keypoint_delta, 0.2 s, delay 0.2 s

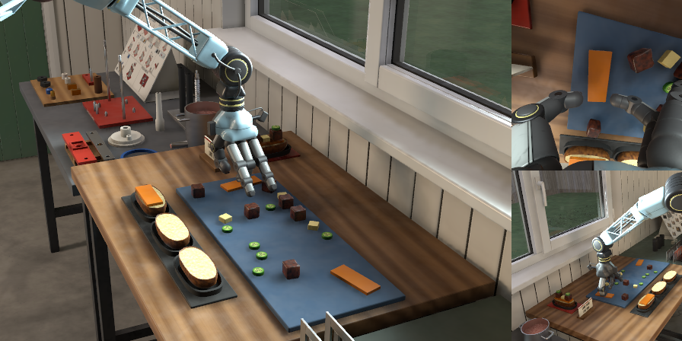R -52 757 1629, 1 100 -2, 55 -2 -83, 43, tips 0 -34 158, 30 124 157, 0 32 160, -30 124 157. Base. Camera 800, 0 42 91, 100 0 0

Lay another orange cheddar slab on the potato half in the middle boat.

R501522499506499493495499507t500506500i500499500m500495500r500500500 B500500500
